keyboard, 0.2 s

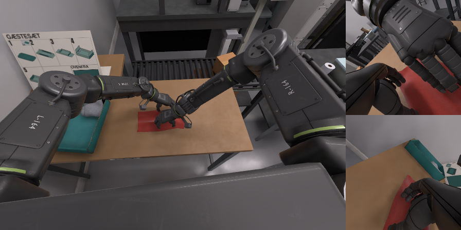R -34 639 300, -1 100 0, -100 -1 -4, 56, tips 13 5 105, 18 74 105, 4 74 105, -11 74 102, -23 75 92. L -37 639 394, 2 100 0, -100 2 -5, 56, tips 12 -4 105, 17 -73 106, 3 -74 105, -11 -74 102, -23 -75 92. Base. Head -7 60. Camera 1471, 0 87 49, 100 0 0

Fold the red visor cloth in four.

R> a5 f2 w2 x1 L> a5 f1
